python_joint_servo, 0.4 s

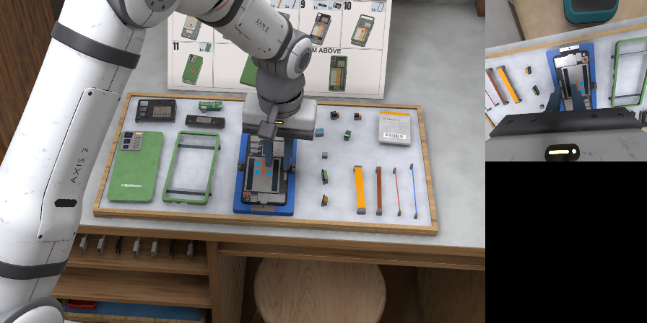R joints 27 35 106 0 40 -28, 528 -235 68, 0 0 -100, -3 100 0, 19. Torso joints 535. Base. Camera -281 -346 912, 68 14 -72, 19 -98 -1
arm.servo_j([0.465, 0.606, 1.844, 0.001, 0.692, -0.491])
arm.gripper.move(0.019)
torso.move(0.535)
base.move(0.000, 0.000, 0.000)

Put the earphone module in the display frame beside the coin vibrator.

arm.servo_j([0.502, 0.773, 1.513, 0.005, 0.853, -0.389])
